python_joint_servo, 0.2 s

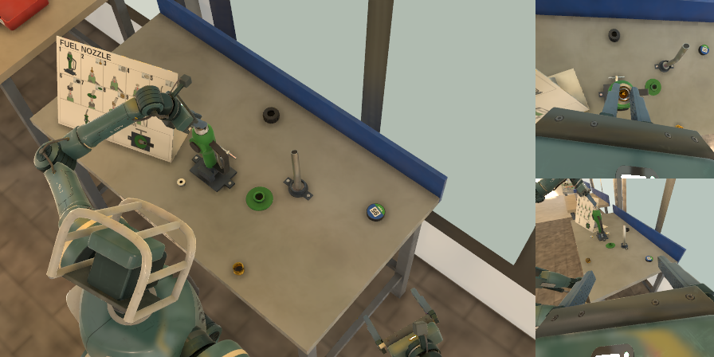R joints 21 54 14 94 -62 90 -64, 451 -337 327, 32 89 -33, 94 -27 19, 110. L joints 37 74 -19 110 -105 81 17, 487 402 270, 52 -9 -85, -15 -99 1, 19. Torso joints 342. Base. Camera -38 -640 1826, 29 43 -86, 74 -67 -8
right.servo_j([0.366, 0.940, 0.237, 1.647, -1.089, 1.563, -1.124])
right.gripper.move(0.110)
left.servo_j([0.644, 1.295, -0.330, 1.919, -1.833, 1.417, 0.289])
left.gripper.move(0.019)
torso.move(0.342)
base.move(0.000, 0.000, 0.000)

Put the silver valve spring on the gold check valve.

left.servo_j([0.637, 1.297, -0.331, 1.921, -1.835, 1.409, 0.291])
left.gripper.move(0.000)
